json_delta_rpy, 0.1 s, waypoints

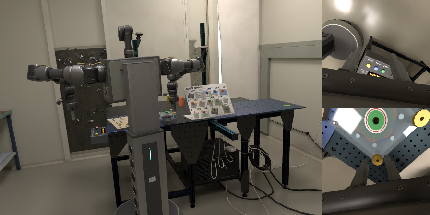R 330 -455 91, 0 0 -100, 68 -74 0, 35. L 406 363 148, -1 -1 -100, 100 0 -1, 60. Base. Camera -1589 568 574, 89 -42 -20, -44 -90 -7

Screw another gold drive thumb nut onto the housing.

{"right": {"position": {"x": 10.7, "y": 64.4, "z": 21.0}, "rotation": {"roll": -0.4, "pitch": -0.3, "yaw": 16.7}}, "left": {"position": {"x": 0.1, "y": 0.5, "z": -0.2}, "rotation": {"roll": 0.1, "pitch": 0.2, "yaw": -0.7}}}
